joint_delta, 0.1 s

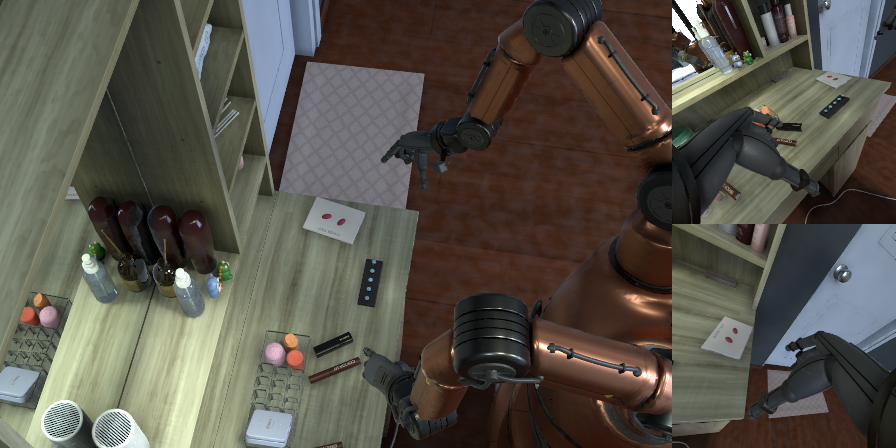R joints 24 43 -8 119 -12 -30 16, 482 -316 116, 18 30 -94, 86 -50 1, 61, tips 13 -11 103, 13 89 104, 5 36 62, -8 34 55. L joints -9 54 -26 121 -61 -44 51, 444 84 125, -14 -49 -86, -96 27 0, 61, tips 12 11 103, 13 -89 104, 5 -36 62, -9 -34 56. Torso joints 171. Camera 382 684 1693, 12 -48 -87, -98 -18 -3

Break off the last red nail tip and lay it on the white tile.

done
